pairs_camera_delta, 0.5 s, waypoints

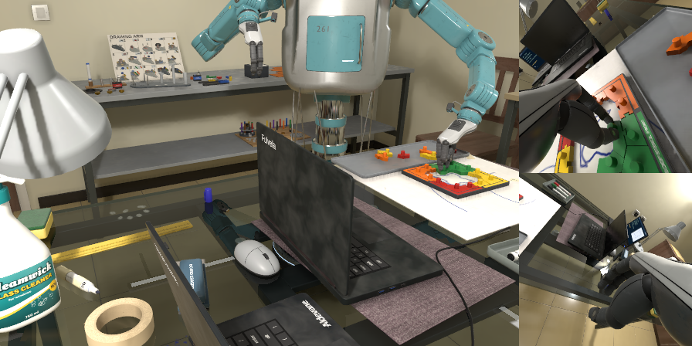R -12 -312 1268, 1 93 37, 9 37 -93, 31, tips 15 24 124, 24 70 125, 6 70 125. L 544 -24 1244, -2 92 38, 79 -22 57, 2, tips 15 -34 125, 16 -59 127, 6 -43 71. Base. Camera 469, -1 -93 -37

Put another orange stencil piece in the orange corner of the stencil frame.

R: position x=+0 y=+0 z=+0 rotation rx=+0.2 ry=-0.1 rz=+0.0 grip=-1 thumb thumb_x=+0 thumb_y=+0 thumb_z=+0 index index_x=+0 index_y=+0 index_z=+1 middle middle_x=+0 middle_y=+1 middle_z=+0 | L: position x=-10 y=-22 z=+0 rotation rx=+0.2 ry=-3.8 rz=-1.8 grip=+10 thumb thumb_x=+0 thumb_y=+6 thumb_z=+0 index index_x=-1 index_y=-8 index_z=-1 middle middle_x=+0 middle_y=+0 middle_z=+2 | base forward=+0 left=+0 turn_left=+0.0
